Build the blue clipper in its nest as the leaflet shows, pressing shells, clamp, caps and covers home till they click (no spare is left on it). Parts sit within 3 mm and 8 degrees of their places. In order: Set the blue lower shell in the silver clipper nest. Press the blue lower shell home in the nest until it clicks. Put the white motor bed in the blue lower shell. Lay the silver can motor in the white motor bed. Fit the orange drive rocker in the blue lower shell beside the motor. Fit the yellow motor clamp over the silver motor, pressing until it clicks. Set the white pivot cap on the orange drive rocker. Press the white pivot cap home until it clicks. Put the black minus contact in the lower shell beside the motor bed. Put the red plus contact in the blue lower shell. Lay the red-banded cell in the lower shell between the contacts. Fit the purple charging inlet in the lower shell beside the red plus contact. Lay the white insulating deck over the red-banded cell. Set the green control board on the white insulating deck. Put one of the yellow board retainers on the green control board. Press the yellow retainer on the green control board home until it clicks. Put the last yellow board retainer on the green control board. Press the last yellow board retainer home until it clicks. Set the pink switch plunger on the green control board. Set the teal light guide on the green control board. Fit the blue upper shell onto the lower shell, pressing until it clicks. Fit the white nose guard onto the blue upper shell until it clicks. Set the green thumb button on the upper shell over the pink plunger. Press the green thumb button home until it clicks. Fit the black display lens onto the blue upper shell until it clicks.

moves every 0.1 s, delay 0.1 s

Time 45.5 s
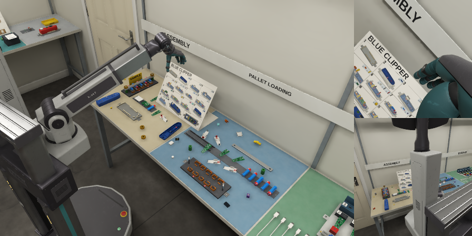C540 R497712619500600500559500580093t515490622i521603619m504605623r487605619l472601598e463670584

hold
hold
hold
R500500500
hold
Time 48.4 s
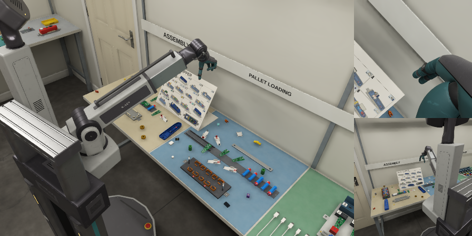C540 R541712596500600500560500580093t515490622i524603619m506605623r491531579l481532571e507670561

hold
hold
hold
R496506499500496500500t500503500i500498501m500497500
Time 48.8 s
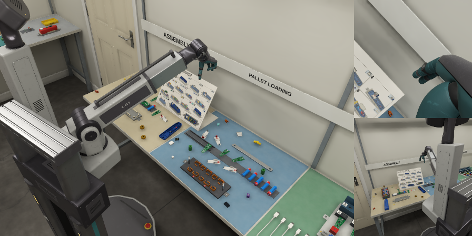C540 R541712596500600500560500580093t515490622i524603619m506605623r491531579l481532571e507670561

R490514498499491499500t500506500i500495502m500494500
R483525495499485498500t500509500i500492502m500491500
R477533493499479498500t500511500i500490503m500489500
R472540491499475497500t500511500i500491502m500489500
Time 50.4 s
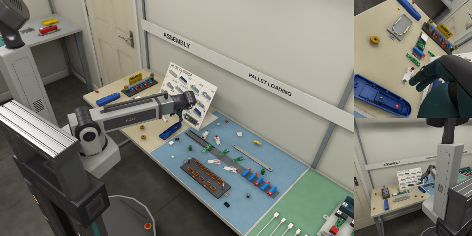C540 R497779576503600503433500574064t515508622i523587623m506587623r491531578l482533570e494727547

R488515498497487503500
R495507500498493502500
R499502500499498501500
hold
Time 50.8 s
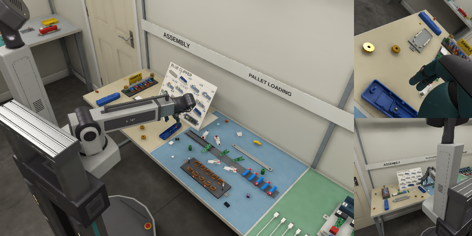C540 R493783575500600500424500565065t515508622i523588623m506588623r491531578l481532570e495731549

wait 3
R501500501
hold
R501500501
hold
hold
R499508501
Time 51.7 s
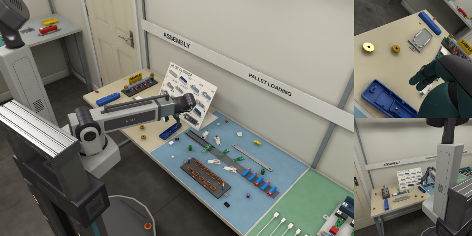C540 R493783575500600500424500565065t515508622i523588623m506588623r491531578l481532570e495730549

R495516501
R486525502500501500500
R479530502
R478532502500501500500
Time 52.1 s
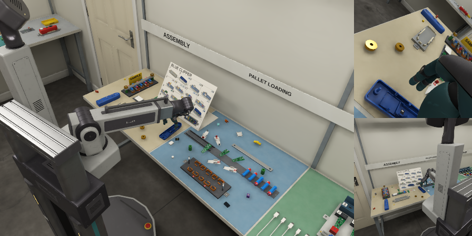C540 R488793575500600500425500566065t515508622i523588623m506588623r491531578l481532570e490738549

R482531501500502500500
R490527501
R497520501
R501511501
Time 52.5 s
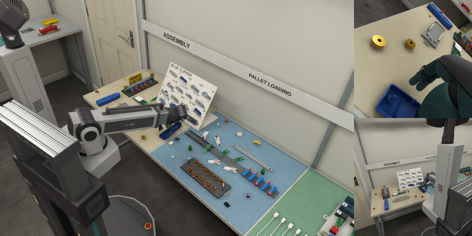C540 R483804575500600500426500567065t515508622i523588623m506588623r491531578l481532570e485747549

hold
R501500500
hold
hold
R501502501
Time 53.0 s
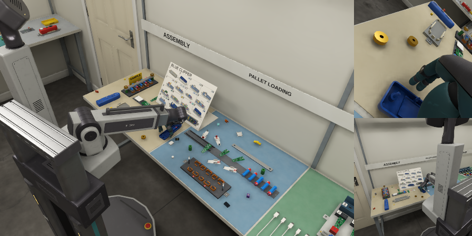C540 R483805575500600500426500567065t515508622i523588623m506588623r491531578l481532570e485748549

R501505501
R500506500
R500506500
R501506500
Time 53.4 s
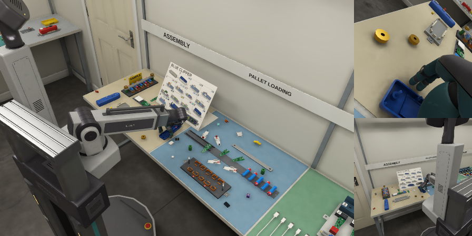C540 R483807575500600500426500567065t515508622i523588623m506588623r491531578l481532570e485750549

R501506501
R501500501
hold
hold
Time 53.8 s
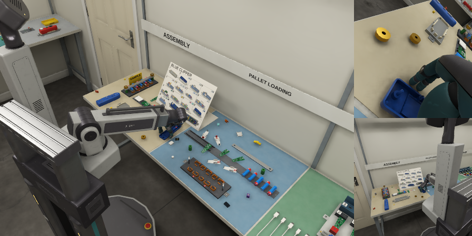C540 R483808575500600500426500567065t515508622i523588623m506588623r491531578l481532570e485750549

hold
R500500500
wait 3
R501499500499499501500t500501500i500496500m500498500
Rt500505500i500494500m500495500
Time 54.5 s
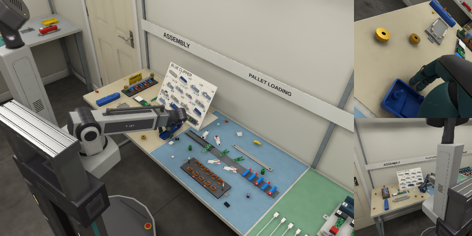C540 R483807575500600500426500567065t515508622i523587623m506587623r491531578l481532570e485750549

hold
Rm500496500
Rt500502500
hold
Rt500503500i500497501m500497500r500500499l501500500
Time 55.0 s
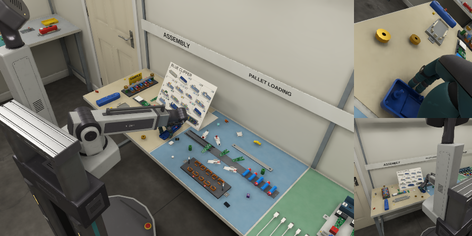C540 R483807575499600499425500566054t515513622i523582623m506582623r491531578l481532570e486750549

Rt500499500i500499500m500499500
Rt500501500i500497500m500499500
Rt501508499i500495500m500496500r500499497l501500499
Rt500502500i500499500m500499500r500500499l500500501
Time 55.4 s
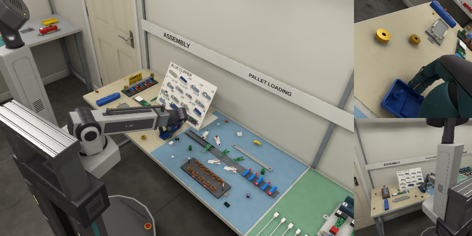C540 R483807575499600499425500566049t515515622i523579623m506580623r491531578l482532570e486750549

Rt500505500i500497500m500497500l501500500
Rt501511498i500493499m500495499r500499497l501500498
Rt501520496i499488499m500490498r500499496l502499496
Rt502521495m500490498r500499496
Rt502522495i499487499m500488498r500499496l502499496
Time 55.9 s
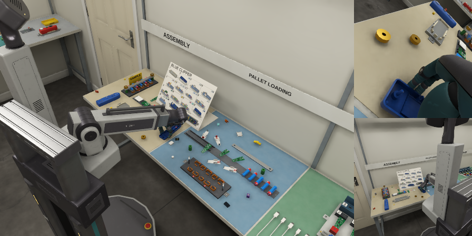C540 R483807575499600499425500566045t515518622i523577623m506577623r491530575l483531567e486750549

Ri499487498m500489497r500499496l501500496
Rr500499496l501499496
Rt502522494r500499496l501500496
R500499500r500499496l501500497
R500492501
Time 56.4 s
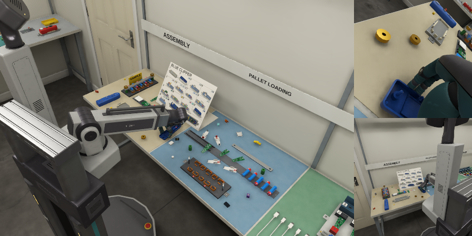C540 R483807575499600499425500566044t515517622i523576623m507576622r492529571l483530561e486750549

R500482502500501500500i499488499m499490498r500499496l500500498
R498470508500502500500
R494461516500503500500
R487460531499507500500r500500497l500501499
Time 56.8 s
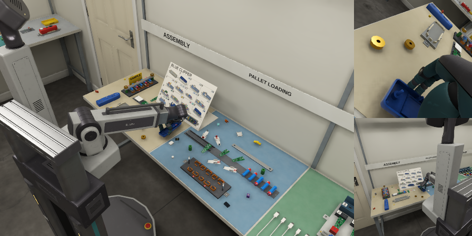C540 R482798577499600499427500568044t515518622i524577623m506577623r492528567l483530558e484740551

R482463544499511500500
R478470553499514500500
R476476557499517500500
R475483559499520500500i499487498m500489497r500501498
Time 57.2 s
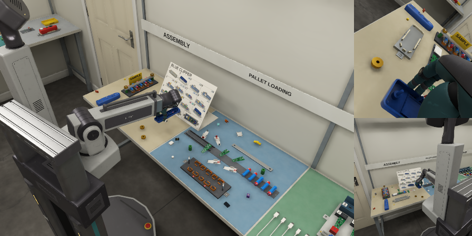C540 R475785592500600497437502577044t515518622i524577623m506577623r492528565l483531557e476731561

R475487559500523500500
R475491557500527500500
R475493555500530500500
R475496553501532500500
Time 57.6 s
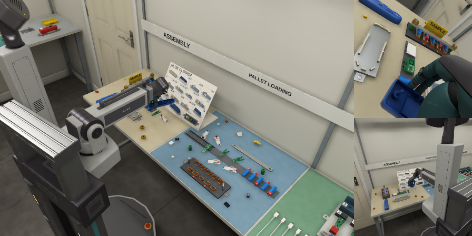C540 R462778619498600495470505595043t515518622i524576623m506577623r492529564l483531556e457725580

R474498549501534500500
R472502544501537499500
R468505539501538499500
R461508532501537499500
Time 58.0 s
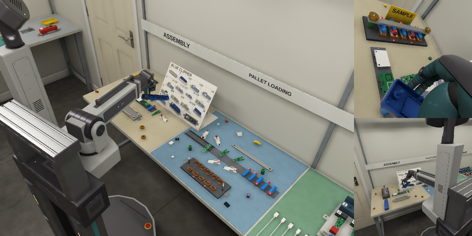C540 R450778638497600495520505598043t515518622i524576623m506577623r492529564l483531556e436725592

R455511524502535498500
R447515514502530497500
R443519505502524497500
R445523497501518498500
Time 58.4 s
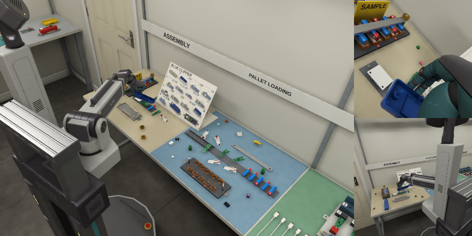C540 R429783646498600499562502578043t515518622i524576623m506577623r492529564l483531556e408731599

R452526493501513498500
R468524494501507499500
R483521496500503500500
R494513498
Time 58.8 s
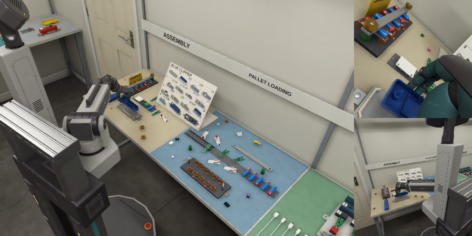C540 R411794644501600501574499567043t515518622i524576623m506577623r492529564l483531556e393740598

hold
hold
hold
hold
hold
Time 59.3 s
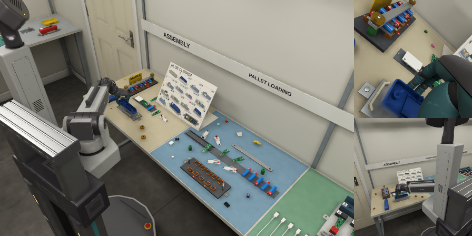C540 R410796643501600500574499567043t515518622i524576623m506577623r492529564l483531556e392740598

R502504502
R503509503501499500500
R503511504
R503510503501499500500
R502506502
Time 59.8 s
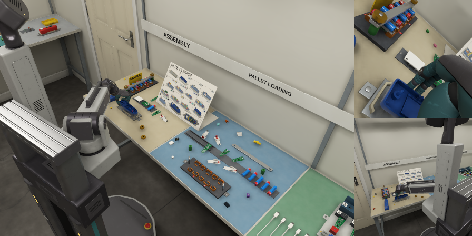C540 R411799644501600501574499567044t515518622i524576623m506577623r492529564l483531556e393744598

hold
hold
hold
R501501500
R501503500499499501500
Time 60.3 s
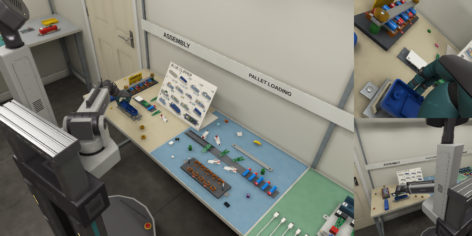C540 R411800645501600501574498568044t515517622i524576623m506577623r492529564l483531556e393744599

R501503501498499502500
R501502501
R501503500
R501505500
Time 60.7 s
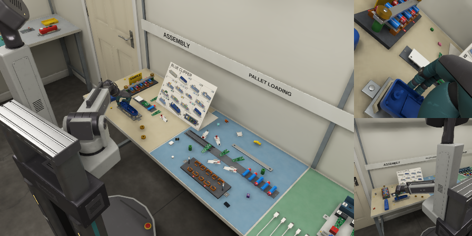C540 R411802645499600500573501568045t515517622i524576623m506577623r492529564l483531556e394745599

R501505500
R501505500
R501505500
hold
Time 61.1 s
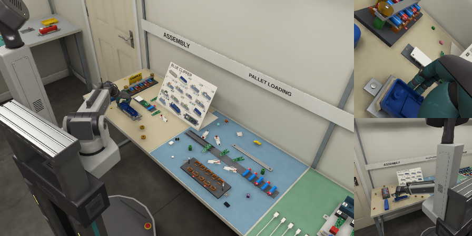C540 R411804645499600500573501568045t515517622i523576623m506577623r492529564l483531556e394747599

R501500500
hold
R501500501
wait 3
Rt502520496i499489499m500491498
Rt501508499i500495500m500496499
Rt500499500i500501500m500501500r500500499
Rr500500499
Ri500501500m500501500r499500500
Rt500499500i500501500m500501500r499500500
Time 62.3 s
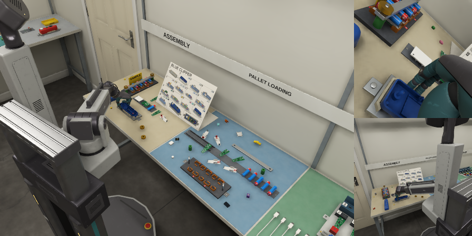C540 R411804645499600500573501568049t515515622i523579623m506579623r492529564l483531556e394747599

Rt500498500i500502500m500502500r500500499
Rt501494500i500506500m500506500r500500503l500500502
Rt500492500i500509500m500509500r500501507l500500504
Rr500501505l500500509
Rr499502509l500501510
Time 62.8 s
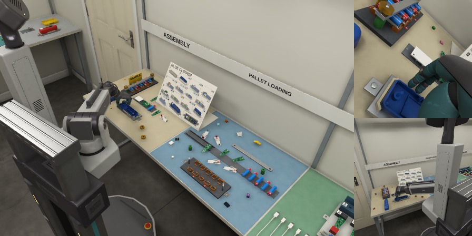C540 R411804645499600500573501568062t515508622i523586623m506586623r492529569l483531559e394747599

Rr499502507l500501508
Rl500501506
R501497500r500501502
R501493500t500501500m500499500r500500501l500501503
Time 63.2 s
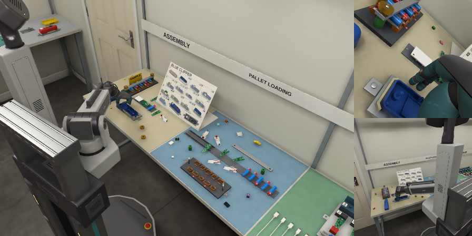C540 R411804645499600500573501568067t515506622i523588623m506588623r491531577l482532568e394747599

R502488499t500504500i500497500m500495500
R503484498t500505500
R505484496i500496500m500495500l500500501
R507486493t500503500i500496500m500495500
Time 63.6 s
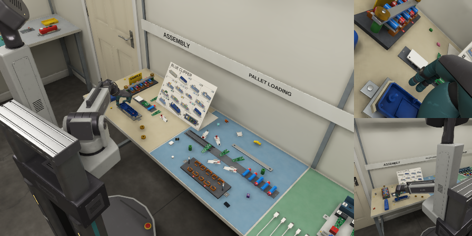C540 R411798644499600500573501568060t515510622i523585623m506584623r491531579l482532570e394741598

R510491491499501500500i500496500m500495500
R512494489497501500500t500502500i500496500m500495500
R513497488494502500500t500503500i500496500m500495500
R513500486493502500500t500503500i500496500m500495500
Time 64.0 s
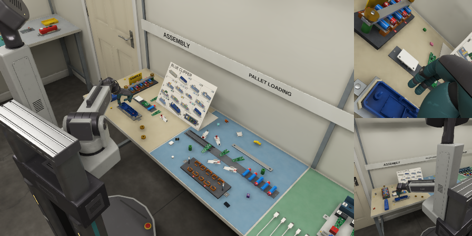C540 R415795640499600497574503567052t515513622i523581623m506578623r491531579l482532570e398738596

R514501486493502500500t500504500i500496500m500495500
R514501486493502500500i500496500m500495500
R511502490494502500500t500503500i500495500m500495500
R507502495t500503500i500494500m500495500
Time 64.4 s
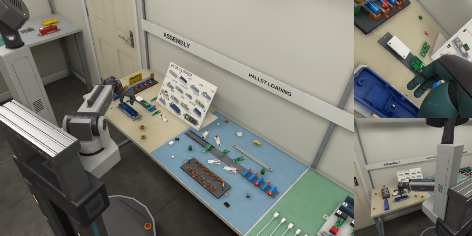C540 R421795634499599487576509565042t515517622i523576623m506572623r491531579l482532570e401738596

R504502499t500503500i500494500m500495500
Rt500505500i500494500m500495500
Rt500505500i500494500m500495500
Rt500505500i500494500m500495500
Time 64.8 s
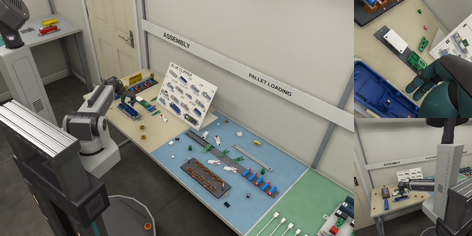C540 R422796633500599485576510564031t515521622i523569623m506566623r491531579l482532570e402738596

Rt500505500i500494500m500495500
Rt500505500i500494499m500495500
Rt500505500i500494499m500495500
Rt500505500m500495500
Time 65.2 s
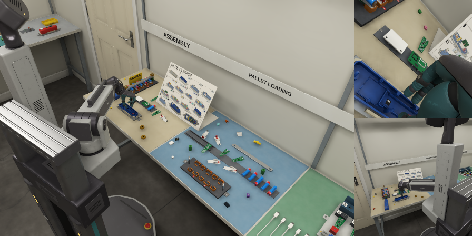C540 R422796633500599485576510564019t515526622i523561623m506559623r491531579l482532570e402738596

Rt500506500i500498500m500495500
Rt500506500i500497499m500495500
Rt500506500i500496499m500496500
Rt500506500
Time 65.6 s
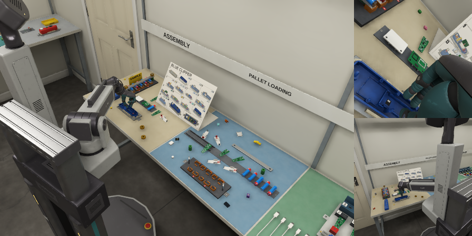C540 R422796633500599485576510564007t515533622i523557622m506553623r491531579l482532570e402738596

Rt500506500i500502501
R502501499500503500500t500506500i500501500
R503504498500509500500t500506500i500497499
R504507497500513500500t500505500i500497499
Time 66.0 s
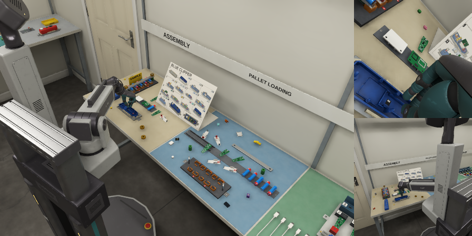C540 R422796633499599486578510561000t515540622i523556621m506552623r491531579l482532570e401739596

R505508496500514500500i500503501
R504508497500511500500i500504501
R503509499500506500500i500499500
R502508500i500498499
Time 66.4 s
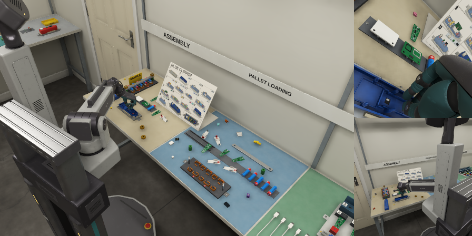C540 R423799632497599486588509547000t516543623i523557622m506552623r491531579l482532570e401742598

Ri500501500
Ri500499500
Ri500496499
Rt500506497i500497499m500497498r500500499l501500500
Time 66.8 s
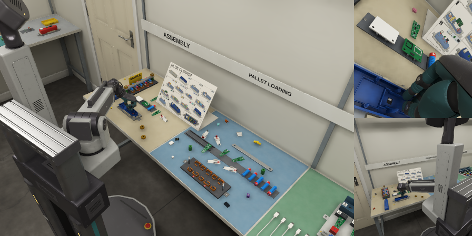C540 R423801632497599486588509546000t516543623i524556621m506552623r491531579l482532570e401742599

Rt501514493i499495498m500493496r500499496l501500497
Rt501516493i498495498m499491496l502499496
R501501500t500506498i499499500m500496499r500499496
R501504500t500503499m500498499r500499496l502499496
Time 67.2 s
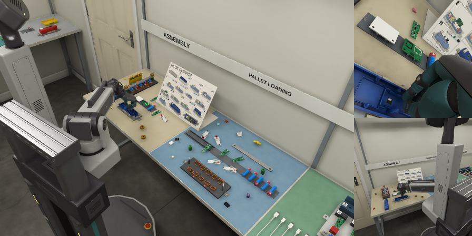C540 R423801632497599486588510546000t516546621i523554621m506551622r491531576l483531567e401743599

R501506500i500499500r500499496l501499496
R501506500r500499496l501500497
R501507500m499498499r500499496l500500499
R501509500r500500497
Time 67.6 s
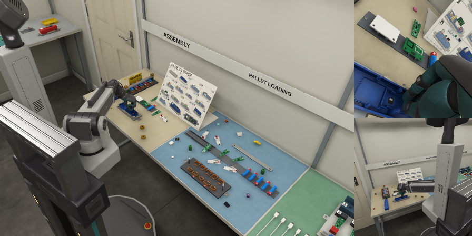C540 R423802632497599486588509546000t516544622i523553621m507552623r491529572l483531563e401744599

R500511500
R499513499l500501501
R499514499
R501501501500500500500
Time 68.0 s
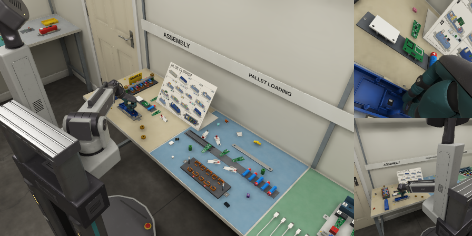C540 R424803632497599488588508546000t515543622i523551620m506551623r492529571l483531562e401744599

hold
hold
Rt500504498m500498499
hold
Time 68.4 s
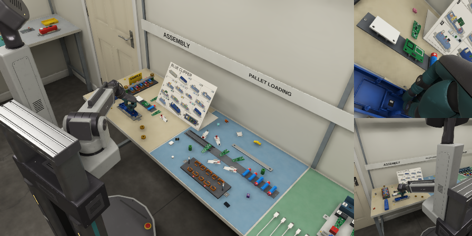C540 R424803632497599488588508546000t515544622i523554621m506551623r492530571l483531563e401744598

R501500500
hold
R501495500t500502499i500501500m500499500r500501500l501500502
R501486500t500496500i500504501m500504500r500501503l500500502
R504478500500501500500t500491500i500507501m500509500r500502504l500500506
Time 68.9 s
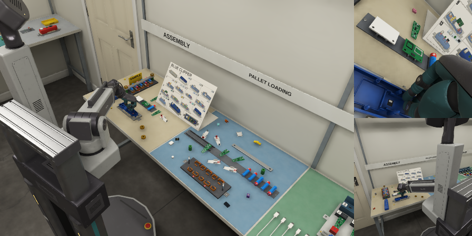C540 R424801632497599487588508546000t515544622i523554621m506552623r492530571l483531563e401744598

R508474499500502500500t500490500i500507501m500510500r500501503
R519474499501506501500r500501503
R533478498502511501500l500501502
R547483496503516500500r500500502l500501502
